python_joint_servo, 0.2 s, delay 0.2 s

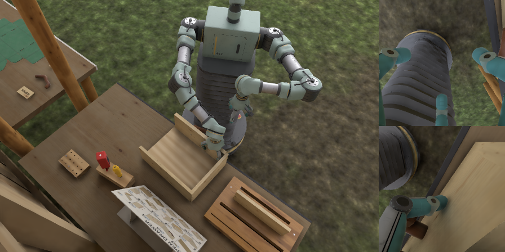R joints 91 2 -117 61 136 -80 107, 558 12 837, -11 8 -99, 83 -53 -14, 58, tips 0 1 138, 45 30 145, -47 30 145. L joints 96 30 -92 123 -120 106 36, 398 93 963, 1 -1 -100, 92 -40 1, 90, tips 0 53 147, 46 -27 146, -46 -26 147. Torso joints 355. Base. Camera 1222 -48 2141, -51 -7 -86, -16 99 2
right.servo_j([1.593, 0.040, -2.037, 1.061, 2.373, -1.396, 1.876])
right.gripper.move(0.058)
right.move_thumb(0.000, 0.001, 0.138)
right.move_index(0.045, 0.030, 0.145)
right.move_middle(-0.047, 0.030, 0.145)
left.servo_j([1.669, 0.522, -1.612, 2.141, -2.099, 1.848, 0.623])
left.gripper.move(0.090)
left.move_thumb(0.000, 0.053, 0.147)
left.move_index(0.046, -0.027, 0.146)
left.move_middle(-0.046, -0.026, 0.147)
torso.move(0.355)
base.move(0.000, 0.000, 0.000)

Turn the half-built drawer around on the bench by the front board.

right.servo_j([1.589, 0.012, -2.033, 1.003, 2.392, -1.415, 1.885])
right.gripper.move(0.059)
right.move_thumb(0.000, 0.026, 0.110)
right.move_index(0.043, 0.008, 0.143)
right.move_middle(-0.043, 0.003, 0.142)
left.servo_j([1.669, 0.523, -1.611, 2.143, -2.099, 1.848, 0.625])
left.move_index(0.045, -0.026, 0.147)
left.move_middle(-0.045, -0.027, 0.146)
